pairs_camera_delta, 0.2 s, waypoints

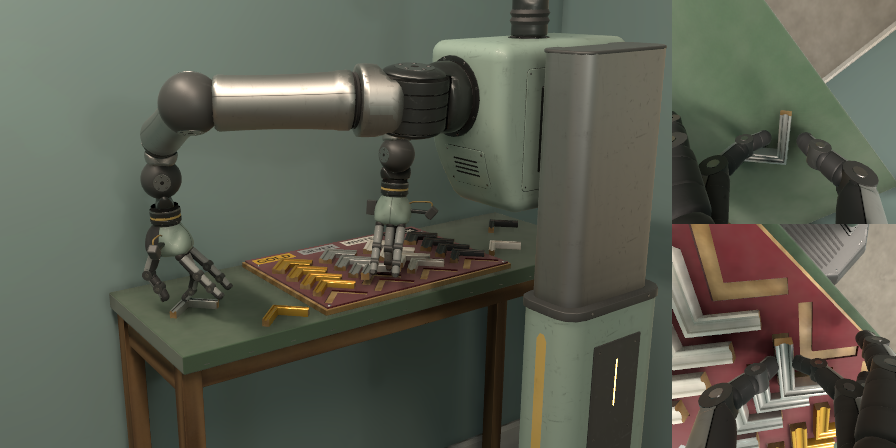R 118 81 1837, -5 98 19, -21 18 -96, 12, tips 0 -14 144, 23 79 144, 0 15 146, -23 86 142. L -317 137 1668, 6 95 30, -98 -1 21, 26, tips 0 23 145, 23 -101 131, 0 -21 147, -23 -102 129. Base. Camera 636, -1 -96 -28

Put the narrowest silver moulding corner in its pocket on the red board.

R: position x=-1 y=+3 z=+0 rotation rx=-0.1 ry=-0.1 rz=+0.2 grip=-11 thumb thumb_x=+0 thumb_y=+19 thumb_z=-9 index index_x=+0 index_y=+0 index_z=+0 middle middle_x=+0 middle_y=-29 middle_z=-16 ring ring_x=+0 ring_y=+4 ring_z=-3 | L: position x=-1 y=+2 z=+1 rotation rx=-0.2 ry=-0.2 rz=+0.1 grip=+1 thumb thumb_x=+0 thumb_y=+0 thumb_z=+0 index index_x=+0 index_y=-2 index_z=-2 middle middle_x=+0 middle_y=+0 middle_z=+0 ring ring_x=+0 ring_y=+0 ring_z=+1 | base forward=+0 left=+0 turn_left=+0.0
